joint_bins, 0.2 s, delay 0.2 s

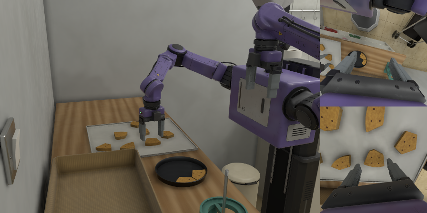R joints 117 41 61 105 81 89 109, 492 -163 47, 0 0 -100, -98 -18 0, 75. L joints 157 61 79 125 91 141 -164, 260 199 318, 0 0 -100, 0 100 0, 94. Torso joints 686. Base. Camera 866 954 566, -33 -89 -32, -94 34 1

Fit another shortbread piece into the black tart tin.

128 128 128 128 128 128 128 203 128 128 128 128 128 128 128 255 128 128 128 128
